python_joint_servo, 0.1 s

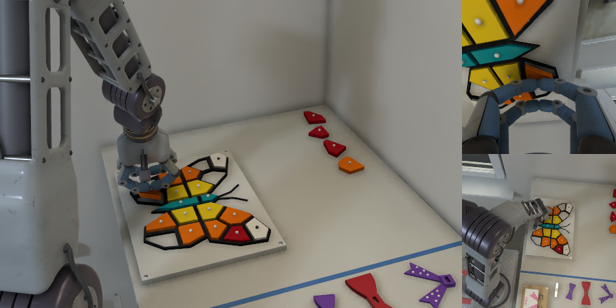R joints -61 16 132 27 15 -135, 511 426 840, 5 33 -94, -99 15 0, 0, tips 18 -8 130, 18 7 131, -18 6 130, -18 -6 130. Torso joints 298. Base. Camera 411 -519 1468, 23 82 -52, 95 -30 -5
arm.servo_j([-1.073, 0.283, 2.303, 0.474, 0.259, -2.361])
arm.gripper.move(0.000)
arm.move_thumb(0.018, -0.008, 0.130)
arm.move_index(0.018, 0.007, 0.131)
arm.move_middle(-0.018, 0.006, 0.130)
arm.move_ring(-0.018, -0.006, 0.130)
torso.move(0.298)
base.move(0.000, 0.000, 0.000)

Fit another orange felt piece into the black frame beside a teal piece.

arm.servo_j([-1.072, 0.291, 2.302, 0.495, 0.255, -2.390])
arm.move_thumb(0.018, -0.005, 0.128)
arm.move_index(0.018, 0.001, 0.128)
arm.move_middle(-0.018, 0.001, 0.128)
arm.move_ring(-0.018, -0.002, 0.127)
